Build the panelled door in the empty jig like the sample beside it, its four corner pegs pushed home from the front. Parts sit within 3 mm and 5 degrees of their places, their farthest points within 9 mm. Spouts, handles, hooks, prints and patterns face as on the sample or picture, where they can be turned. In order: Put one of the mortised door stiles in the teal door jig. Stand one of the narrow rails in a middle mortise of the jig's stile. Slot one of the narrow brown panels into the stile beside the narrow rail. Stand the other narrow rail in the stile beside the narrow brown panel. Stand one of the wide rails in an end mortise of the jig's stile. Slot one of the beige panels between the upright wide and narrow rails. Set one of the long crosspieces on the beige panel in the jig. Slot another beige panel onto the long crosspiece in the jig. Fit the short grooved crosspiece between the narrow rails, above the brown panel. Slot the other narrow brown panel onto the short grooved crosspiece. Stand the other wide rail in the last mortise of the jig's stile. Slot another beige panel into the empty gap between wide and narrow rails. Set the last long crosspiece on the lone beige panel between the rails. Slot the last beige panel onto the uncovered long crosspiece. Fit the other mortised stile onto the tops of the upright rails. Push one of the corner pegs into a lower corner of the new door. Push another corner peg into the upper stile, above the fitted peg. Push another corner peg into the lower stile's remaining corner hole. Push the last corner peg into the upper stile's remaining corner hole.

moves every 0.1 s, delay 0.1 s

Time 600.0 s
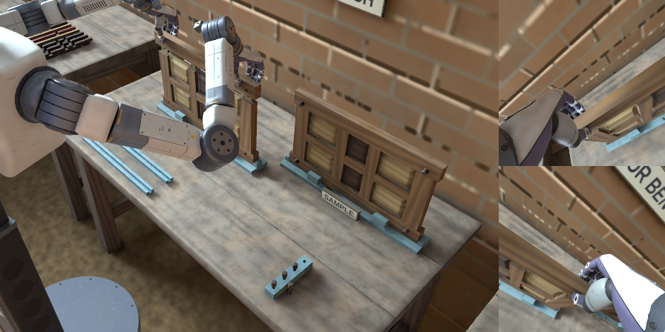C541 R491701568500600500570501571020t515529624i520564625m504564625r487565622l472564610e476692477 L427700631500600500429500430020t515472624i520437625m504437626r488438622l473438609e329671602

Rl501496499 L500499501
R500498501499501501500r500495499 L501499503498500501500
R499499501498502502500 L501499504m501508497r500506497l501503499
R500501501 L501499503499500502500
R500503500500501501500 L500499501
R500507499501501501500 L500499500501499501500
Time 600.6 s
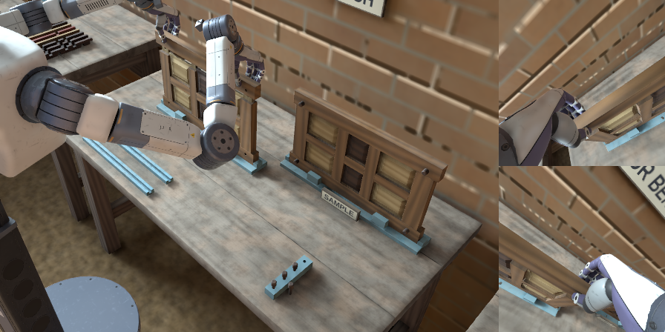C541 R491701568498600498571503571020t515529624i520563625m504564625r487564622l472563610e475692479 L428700632498600498428497431020t515472624i520437625m504437626r488438621l473438609e331670602

R501509498 L501500500501499501500
R502509498 L502500499
R503508498 L503500499
L503501499
L502503499
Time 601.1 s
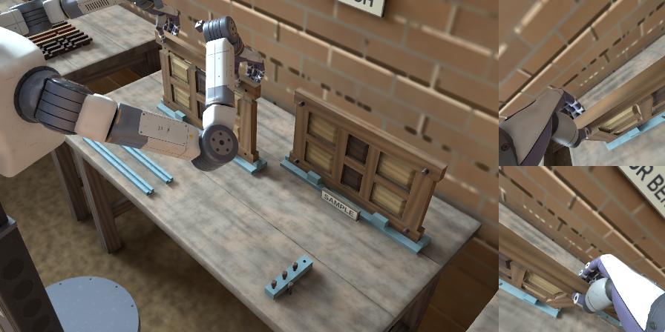C541 R491701568498600499571502571020t515529624i520563625m504564625r487564622l472563609e475692478 L428700632498600499428498430020t515472624i520437625m504437626r488437621l473438609e332670601

R502508499499501500500 L501506499
R501509500498501500500 L501509500499500500500
R500511501 L500513502498500500500
R501512501498501500500 L500514502498499500500
Rt503533486m501492497l500497499 Lr500505498l500502500
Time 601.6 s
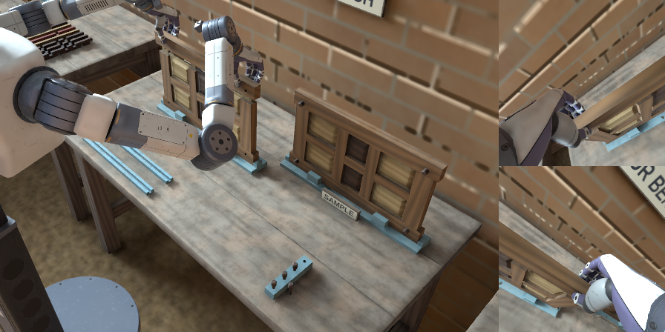C541 R491701568498600498571502571020t515529624i520563625m504564625r487564622l472563609e475692478 L427701632499600498428498431020t515472624i520438625m504437626r488438621l472439609e331670601

hold
hold
R502504501 L501505501
R501497500499500500500 L500498501499499501500
R501496501 L500497502
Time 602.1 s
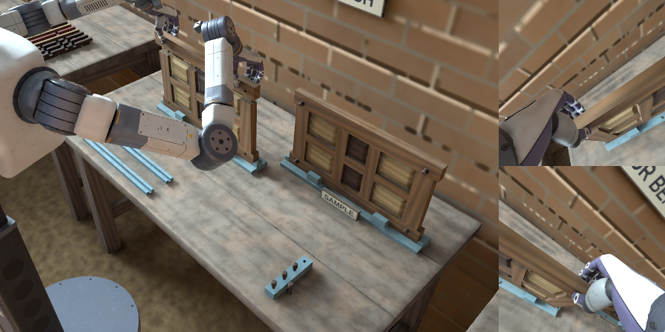C541 R491701568499600497570503571020t515529624i520564625m505564625r487564622l472563609e475692479 L427700632499600498428498430020t515472624i520437625m504437626r487437621l472438609e331671601

R500496501 L499498502
R498498500501501500500 Lr501505498l501504499
R498501499t502533486r501494498
R499504499501501501500 L499499500501500500500
R501507499 L501499500501500501500
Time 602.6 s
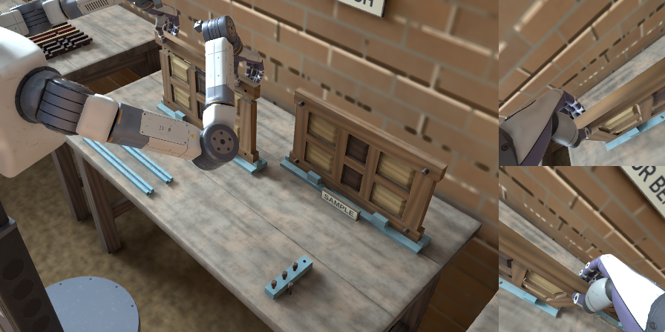C541 R491701568498600498570503571020t515529624i520564625m505564625r487564622l472563609e475692479 L427700632499600497428497430020t515472624i520437625m504437626r488437621l472438609e331670601

R503508498 L503499498501499501500
R505507495 L505500496
hold
L503502498
L502506499
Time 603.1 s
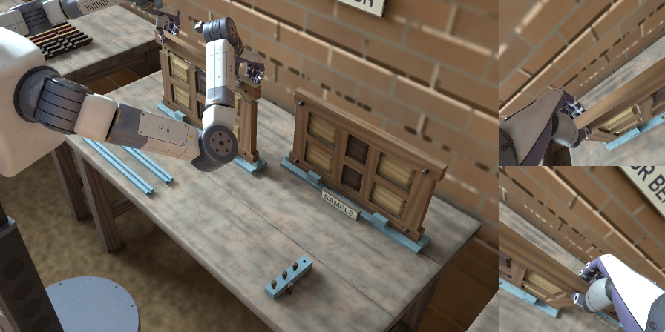C541 R491702568498600499570502571020t515529624i520564625m505564625r488564622l472563609e475693477 L428700632498600499428498430020t514472624i520437625m504437626r488437621l472438609e332670601

R502508499 L502509500499500500500
R501510500498501500500 L500513501
R500511502 L499514502498499500500
R500510501498501500500 L499511502t504466486r500504499l500503499
hold
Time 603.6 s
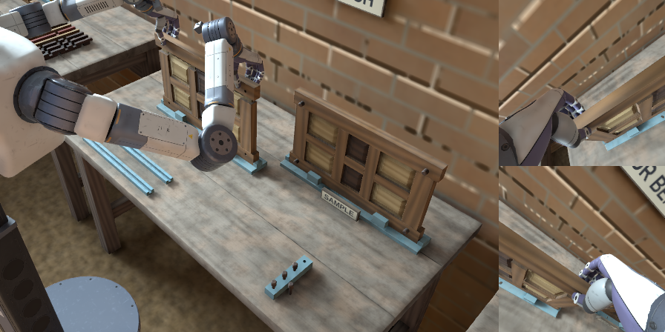C541 R491702568499600498570502571020t515529624i520564625m505564625r488564621l472563609e475693478 L427702632499600497428497430020t514472624i520437625m504437626r487437621l472439609e331671601

hold
R502507500
L500507501
R501508501 L500509501
R502511500 L501512502
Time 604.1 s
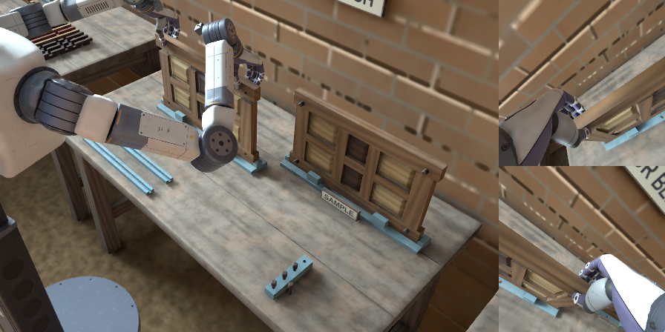C541 R491703568499600498570503571020t515529624i520564625m505564625r488564621l472563609e475693478 L427702632499600497428497431020t515472624i520437625m504437626r487437621l472438609e331672601

R502515500 L501516502
R502518500 L502519502499499501500
R501516501499500501500 L501517502
R500515501 L499517502499499502500e500503499
R500513502 L499515503e499501500
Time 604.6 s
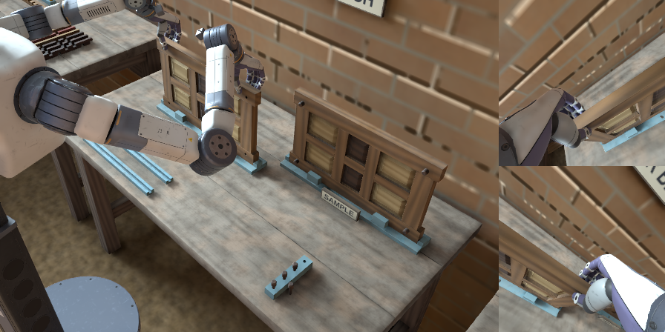C541 R492707568498600498570503571020t515529624i520564625m505564625r488564621l472563609e474694477 L428706632499600497428497431020t515472624i520438625m504437626r487437621l472439609e331674600

Rm500492498r500495499l502497500
R501512502 L500511504
R500508501 L499508503499499501500
R500505501499501500500 L499504502
R499502501 L499501502500499500500
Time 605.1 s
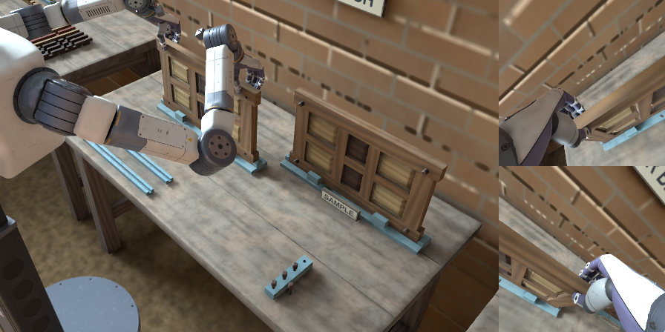C541 R492707567498600498570503571020t515529624i520564625m504564626r487564622l472563610e474695477 L428707632498600497428497431020t515472624i520437625m504437626r487437621l472439609e331673601

R499501501 L499500502
R499501500
hold
L499500501
hold
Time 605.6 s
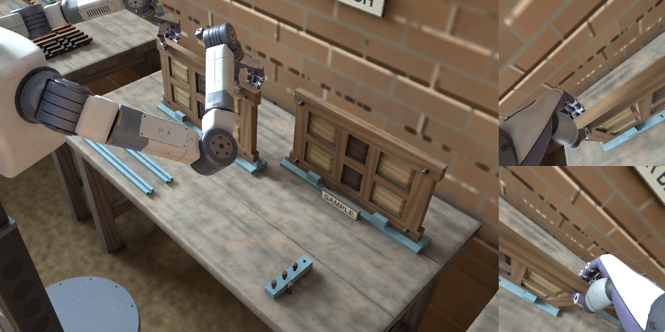C541 R492707568499600497570503571020t515529624i520564625m504564626r487564622l472563610e475694477 L428706632499600497428497431020t515472624i520437625m504437626r487437621l472438609e330673601

hold
R498503502 L497502503
R497504504 L496503505
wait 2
R498504503
hold
R499503501r501494498l501496499 L499502502
R500501500 L500500501
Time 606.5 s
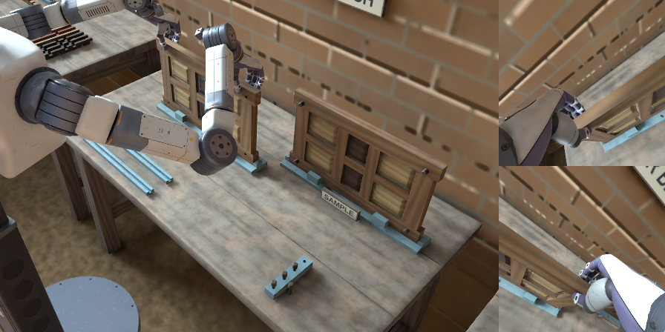C541 R491707568499600497570503571020t515529624i520564625m504564626r487564622l472563610e474695477 L428706632499600497428497431020t515472624i520437625m504437626r487437621l472438609e330673601

R500501500
R500501500
R500501500501500500500
L499500501
hold
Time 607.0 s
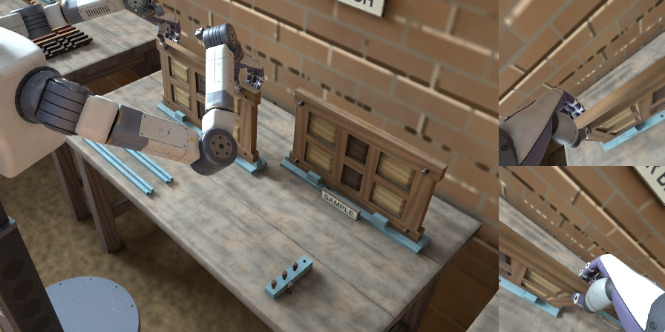C541 R491707568499600498570503572020t515529624i520564625m504564626r487564622l472563609e474695477 L428706632499600497428497431020t515472624i520437625m504437626r487437621l472438609e330673601

hold
R498503503 L497502504
R496504505499501500500 L496503506t502466485i500514495l501503499
L495503506
R496504504
hold
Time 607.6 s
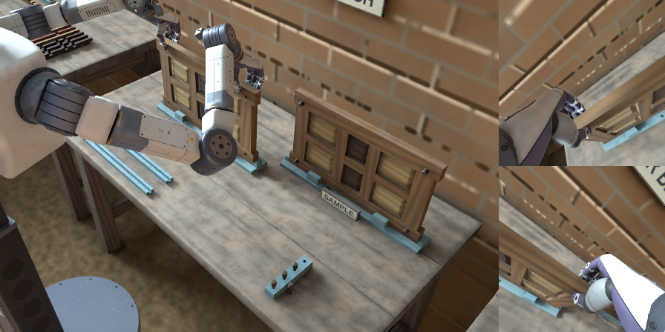C541 R491707568499600497570503571020t515529624i520563625m504564626r487564622l472563609e474695478 L428706632499600497428497431020t515472624i521437625m504437626r487437621l473438609e330673601

L497503505
R499503501 L499501503
R500501500 L500500501t502466486l500502500
R500501500 L500500501
R500501500 L500500501
hold
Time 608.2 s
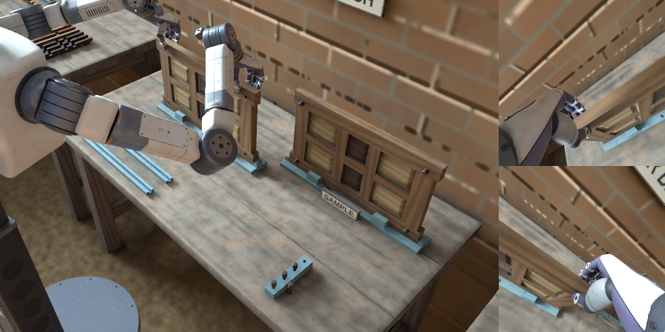C541 R491707568499600497570503571020t515529624i520564625m504564626r487564622l472563609e474695477 L428706632499600497428497431020t515472624i521437625m504437626r487437621l473438609e330673601

hold
R498503503 L497502504
R496504505 L496503506
R496504505
L496504505
hold
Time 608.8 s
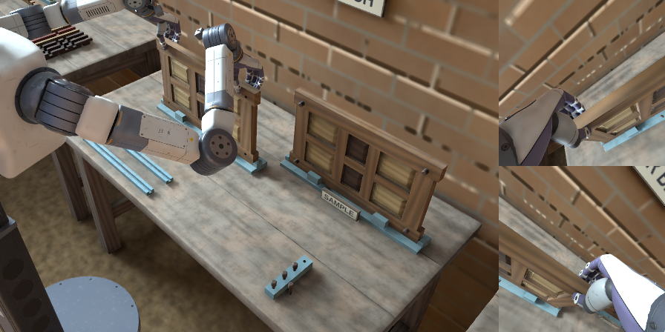C541 R491707568499600497570503571020t515529624i520563625m504564626r487564622l472563609e474695478 L428706632499600497428497431020t515472624i521437625m504437626r487437621l473438609e330673601

L497503505
R499503502 L499502503
R500501500 L500500501
R500501500 L500500501
R500501500 L500500501
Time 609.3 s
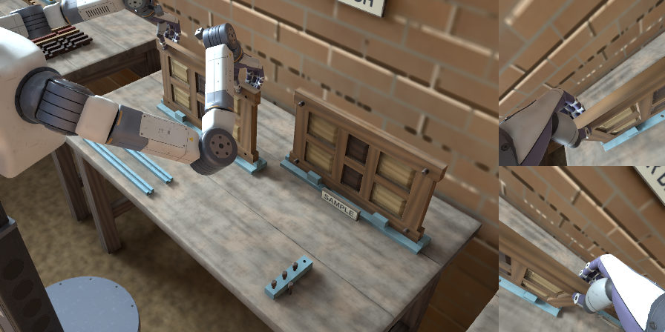C541 R491707568499600497570503571020t515529624i520564625m504564626r487564622l472563609e474695477 L428706632499600497428497431020t515472624i521437625m504437626r487437621l473438609e330673601

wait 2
R498503502 L498502503
R497504504 L496504505l499503499
R496505504 L495504506
R495505505 L495504506
L495504507499499501500
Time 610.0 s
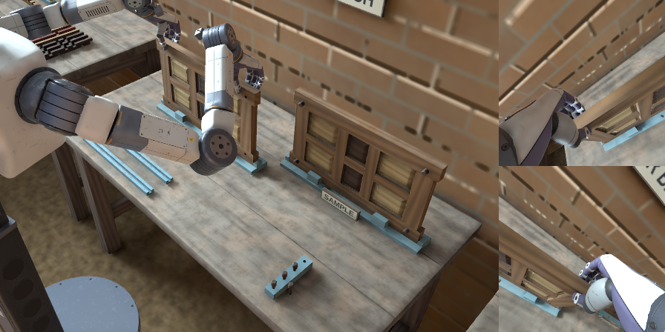C541 R491707568499600497570503571020t515529624i520563625m504564626r487564622l472563609e474695478 L427706632499600497428497431020t515472624i521437625m504437626r487437621l472438609e330673601

L496504506
R499503502e502498497 L499502503
R501502499t504532487 L502501500
R502502499 L502501500500499500500
hold
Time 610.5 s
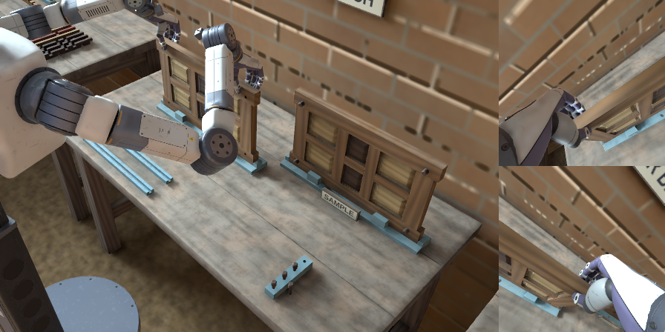C541 R491707568499600497570503571020t515529624i520564625m504564626r487564622l472563609e475694477 L427706632499600497428497431020t515472624i521437625m504437626r487437621l472438609e330673601

hold
hold
R500501501t501517495i500492498m500496499r500497499l500498499
Rt499500500i500499500m500499500r499500500l499500500
Rt500498500i500502500m500502500r500502500l500502500
Rt500497500i500504500m500504500r500504500l500504500
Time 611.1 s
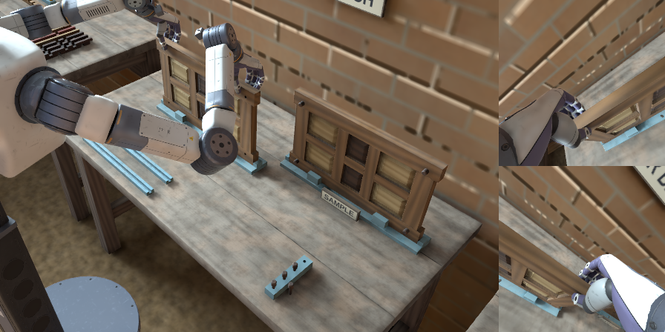C541 R491707568499600497570503571022t515527625i520564625m504564626r487564622l472563609e475694477 L428706632499600497428497431020t515472624i521437625m504437626r487437621l472438609e330673601

Rt500491500i500511500m500509500r500509500l499512500
Ri500511500m500509500r500509500l500511500
R500499500501500500500t500495500i500505500l501509500
hold
R501500500t500501500m500500499
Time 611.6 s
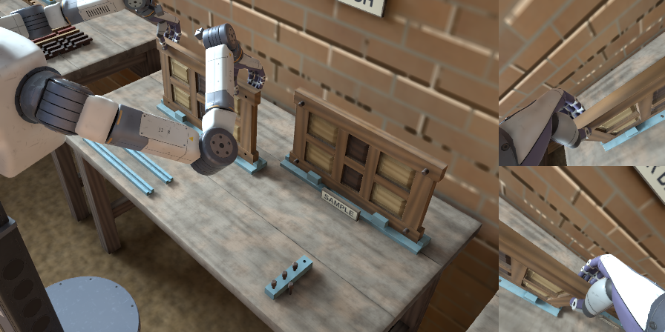C541 R491707568499600498570503571041t515518625i520575625m504575626r487574622l472576609e475694477 L428706632499600497428497431020t515472624i521437625m504437626r487437621l472438609e330673601

R501500500
R501496500
R500491500
R500483500
R500477500 Lm500509497l501503500
R500478500
